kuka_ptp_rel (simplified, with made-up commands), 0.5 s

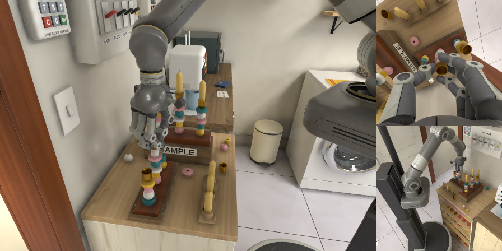R joints -29 41 23 99 -34 52 -54, 454 408 193, -1 0 -100, -20 98 0, 22, tips 0 -18 174, 30 5 173, 0 28 179, -30 4 173. Torso joints 892. Base. Camera -43 728 564, 65 -59 -48, -66 -75 2

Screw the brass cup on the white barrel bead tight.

PTP_REL {A1 -10.25, A2 -2.02, A3 -13.16, A4 0.55, A5 13.03, A6 -2.26, A7 52.96}
GRIP(7.3)
SET_thumb({thumb_x 0.0, thumb_y -1.1, thumb_z 1.2})
SET_index({index_x 0.0, index_y 0.1, index_z 1.0})
SET_middle({middle_x 0.0, middle_y -0.9, middle_z 0.3})
SET_ring({ring_x 0.0, ring_y 0.1, ring_z 1.0})
